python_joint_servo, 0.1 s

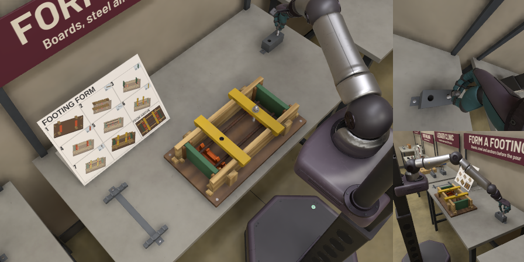R joints 31 81 -19 50 60 20 -49, 647 -432 919, 0 0 -100, 86 -50 0, 12, tips 16 32 124, 24 59 125, 6 60 125, -10 41 57, -21 40 52. Torso joints 871. Base. Camera -46 713 2154, 38 -35 -85, -69 -72 -1
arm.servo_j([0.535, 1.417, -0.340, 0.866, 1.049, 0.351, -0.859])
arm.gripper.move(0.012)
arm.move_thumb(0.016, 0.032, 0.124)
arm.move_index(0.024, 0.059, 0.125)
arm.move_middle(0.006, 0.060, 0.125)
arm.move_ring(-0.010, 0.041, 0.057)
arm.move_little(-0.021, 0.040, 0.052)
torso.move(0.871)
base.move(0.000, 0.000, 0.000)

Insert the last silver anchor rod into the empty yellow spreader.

arm.servo_j([0.533, 1.411, -0.337, 0.876, 1.050, 0.347, -0.863])
arm.gripper.move(0.000)
arm.move_thumb(0.016, 0.045, 0.120)
arm.move_index(0.022, 0.053, 0.123)
arm.move_middle(0.005, 0.052, 0.122)
arm.move_ring(-0.010, 0.042, 0.056)
arm.move_little(-0.021, 0.041, 0.052)
